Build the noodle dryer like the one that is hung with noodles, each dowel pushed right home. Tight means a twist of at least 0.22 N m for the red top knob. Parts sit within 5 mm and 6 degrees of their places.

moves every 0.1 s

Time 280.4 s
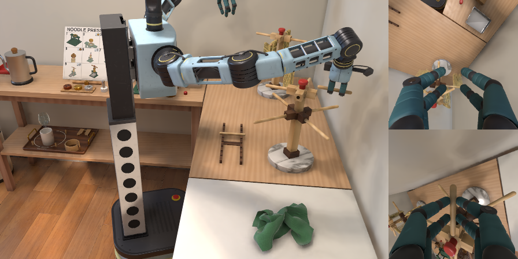C532 R624643536520588543462548420008t519488630i519512630m481511631r481487631e538613511 L542619706519598509464498593026t518521631i519479631m481479631r481521631e471606724

R510523504
R504512505
R501505503t500502500i500496499m500494498r500506498
hold
R499500501
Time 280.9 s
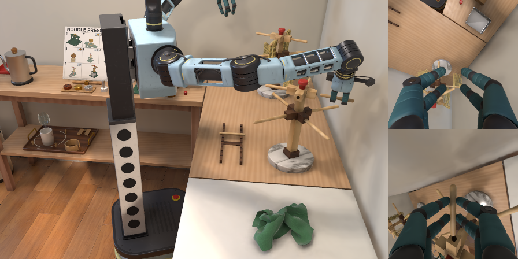C532 R627649537521587545464550421008t519488631i519512631m481512631r481487631e540616512 L541619706519598509464498593026t518521631i519479631m481479631r481521631e471606724

hold
hold
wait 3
R497499501
hold
hold
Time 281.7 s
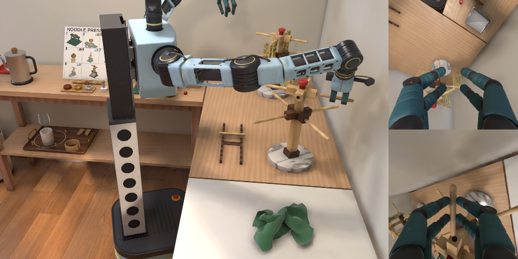C532 R627649538521587545464550421008t519488631i519512631m481512631r481487631e539616512 L542619706518598509464498593026t518521631i519479631m481479631r481521631e471606724

hold
hold
R496500499500501500500
R495500499
R493499498500502500500
R492499499500502499500
